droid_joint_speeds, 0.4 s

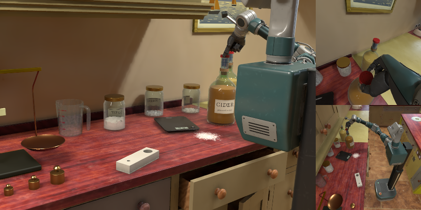R joints 102 71 -73 75 60 -82 72, 602 -544 1267, 39 18 -90, 42 -91 0, 26, tips 16 19 125, 15 73 125, 6 45 62, -10 43 56, -22 42 51. Torso joints 753. Base. Camera -440 976 1452, 68 -69 -24, -71 -71 3

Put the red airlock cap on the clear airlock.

[-0.04, 0.02, 0.00, 0.02, 0.00, 0.04, 0.02, 0.89, 0.000, 0.000, 0.000, 0.000, 0.000, 0.000, 0.000, 0.000, 0.000, 0.000, 0.000, 0.000, 0.000, 0.000, 0.000, 0.000, 0.000, 0.000, 0.000]
